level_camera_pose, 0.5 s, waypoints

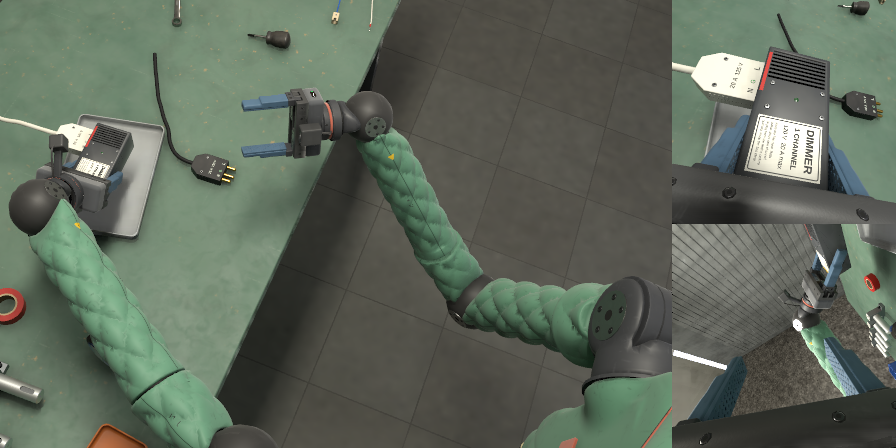R -36 1136 762, -97 -9 -24, 1 93 -37, 81. L -304 1272 744, 21 67 71, 96 0 -28, 65. Camera 1389, 8 88 46, 100 -9 0
R491784441403491476501593463081 L424818436521567571596500472065

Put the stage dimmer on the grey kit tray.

R491784440 L426832435521566572596500472055
